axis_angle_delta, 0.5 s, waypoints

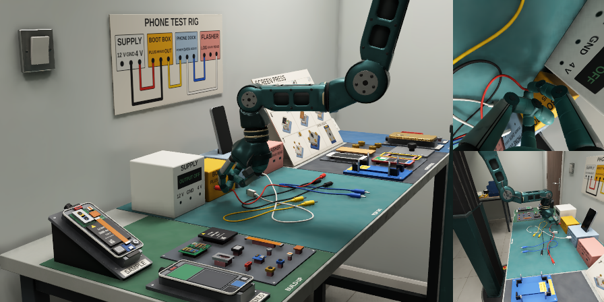R 462 98 38, 56 2 -83, 83 3 56, 16, tips 0 29 106, 6 3 150, -10 6 152. Base. Camera -381 1265 454, 57 -79 -22, -81 -59 -1

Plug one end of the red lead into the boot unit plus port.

position: 1.5 0.2 0.2; rotation: 0.27 -0.93 0.25 0.7; gripper: 1.8; thumb: 0.0 0.0 -0.1; index: -1.9 -1.1 -1.5; middle: 1.6 -1.0 -0.9
base: 0.0 0.0 0.0
